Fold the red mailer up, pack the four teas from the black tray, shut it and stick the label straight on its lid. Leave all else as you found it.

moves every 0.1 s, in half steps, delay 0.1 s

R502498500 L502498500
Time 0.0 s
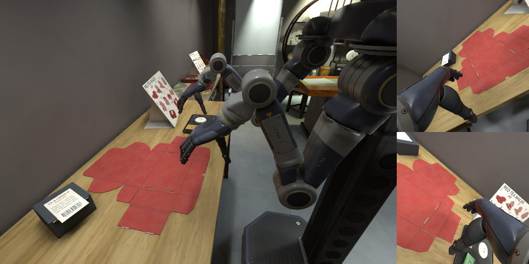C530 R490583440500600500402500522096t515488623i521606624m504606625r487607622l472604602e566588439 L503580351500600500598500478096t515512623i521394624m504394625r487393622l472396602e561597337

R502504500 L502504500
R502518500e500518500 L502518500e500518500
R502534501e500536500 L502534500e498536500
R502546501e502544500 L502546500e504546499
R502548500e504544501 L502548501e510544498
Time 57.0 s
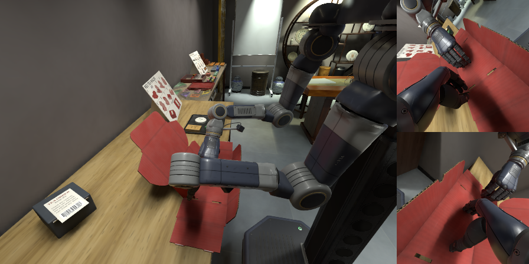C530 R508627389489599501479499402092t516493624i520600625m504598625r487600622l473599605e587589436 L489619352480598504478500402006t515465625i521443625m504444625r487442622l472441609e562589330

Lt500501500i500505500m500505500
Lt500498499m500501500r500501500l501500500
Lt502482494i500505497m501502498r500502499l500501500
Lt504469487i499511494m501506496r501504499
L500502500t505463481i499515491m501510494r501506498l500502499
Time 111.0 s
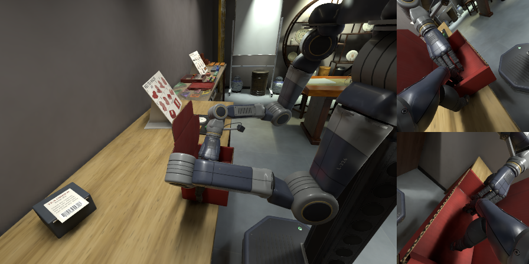C530 R508627389489599502479499402089t515495624i520599625m504599625r487600622l473599605e587589438 L498624355500600500476500403025t515468623i521429626m504428625r488429621l473432609e560588321

Lt501494498m500504499r500501500
Lt501493498i499511498m500505499l500501500
Lt501492498r500501500
Lt501491497i499512497m500505499r500502500
Lt501489497i500513497m500506499l500501500
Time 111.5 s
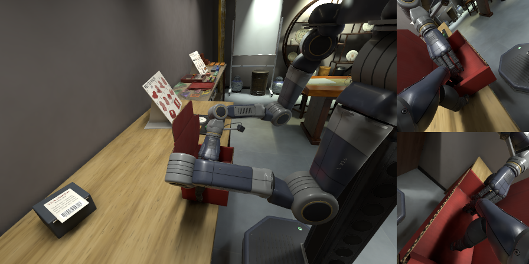C530 R508627389489599502479499402089t515495624i520599625m504599625r487600622l473599605e587589438 L498624355500600500476500403023t516467622i521430626m504429625r488429621l473434609e560588321

Lt501488497i500514497
Lt501487496r500502500
Lt501485495i499515496m500506498
Lm500507498r500503499
L499500496t502483494i499517496m500508498l500502500
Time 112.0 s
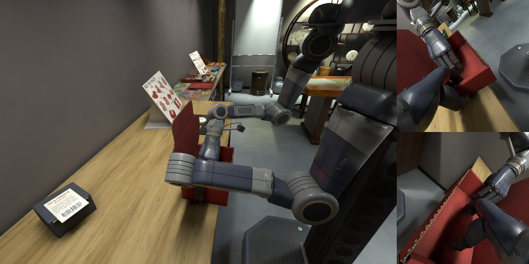C530 R508627389489599502479499402089t515495624i520599625m504599625r487600622l473599605e587589438 L498624355500600500476500403022t515467623i521431626m504430625r487430622l473434609e560588321

Lt502482493i500517495
Lt502480493i500517495m500508498
Lt502479492i500518495m500508498
hold
Lt502478491i499517495m500508498r500502500l499502500
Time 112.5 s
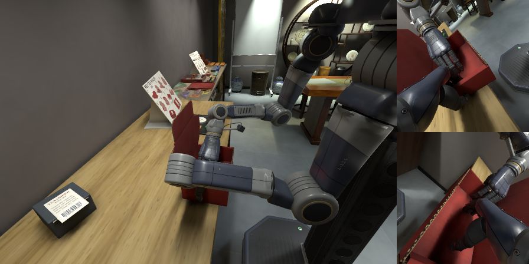C530 R508627389489599502479499402089t515495624i520599625m504599625r487600622l473599605e587589438 L497624355500600500476500403015t516464622i522435625m504434625r488433621l473436609e560588321

Lt502477491i499517495
Lt503476490i499516495m500507498r500502500l500502500
Lt503475489i499516495m500507498r500502500l500503500
Lt503475488i499514495r500502500l500503500
Lt503474487i499515494m501506498r500502500l500503500
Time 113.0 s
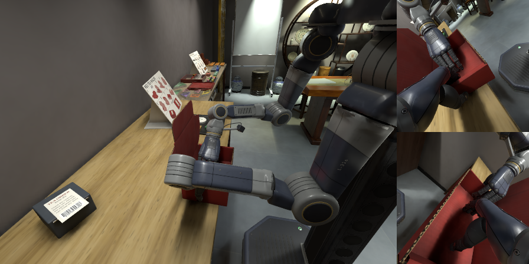C530 R508627389489599501479499402089t515494624i520598625m504599625r487600622l473599605e587589438 L497624354500600499476499403004t516460622i521441625m504440624r488436621l472439609e560588321

Lt503472486i499517494m501507498r500502500l500503500
L503502505t504471485r500503500
L503508505i498517493l501502499
Lt503470484m500506497r500503500l501503499
L503508503l501502499
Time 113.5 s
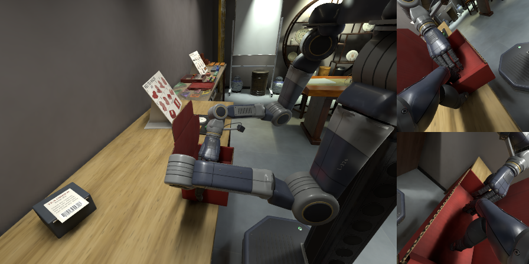C530 R508627389489599501479499402089t514495624i520598625m504599625r487600622l473599605e587589438 L497624354500600500476499403004t516461622i522443625m504442624r488440621l473442609e560588321

Lr500503499l500501500
L503508505
hold
hold
Lt502480491i498511496m500504498r500501500
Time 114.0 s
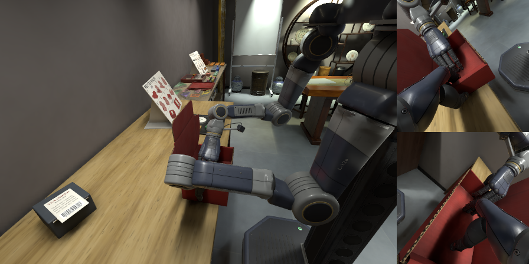C530 R508627389489599501479499402089t514495624i520598625m504599625r487600622l473599605e587589438 L497624354500600500476499403004t516461622i522443625m504442624r487441620l472441609e560588321

Lt500495498i500503499m500501499l500501500
Lt500501500i500499500m500499500r500499500l500499500
Lt500502500i501497500m500497500r500497500l500497500
Lt500502500i500496500m500496501r500495500l500495500
Lt500505500i500494500m500494501r500494500l500493500
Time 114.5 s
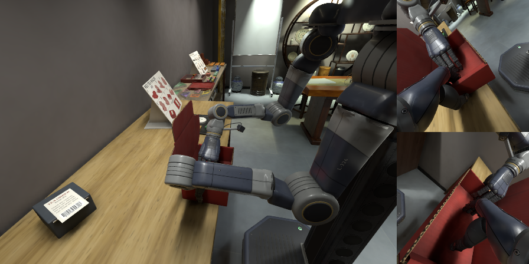C530 R508627389489599502479499402089t515495624i520598625m504599625r487600622l473599605e587589438 L497625355500600499476499403010t516465623i522440625m504439624r487439621l472439609e560588321

Lt500508501i500494500m500495501r500495501l500492500
Lt500509501i499495500l500494500
L500500500t500505501r500498501
Lm500499501
L500494500i500499500m500498500r500498500l500499500
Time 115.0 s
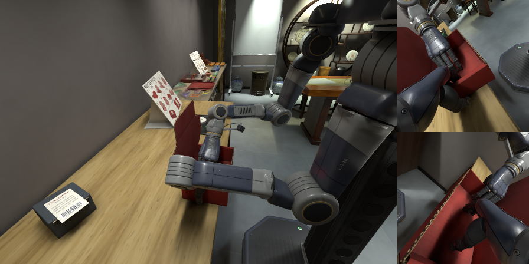C530 R508627389489599502479499402089t515495624i520599625m504599625r487600622l473599605e587589438 L497625355500600499476500403026t515474624i521433625m504434625r487433622l473431609e560588321

L502476500m500498500r500499500
L504456499m500499500
L506436499500502500500
L505428497
L505438497500502500500
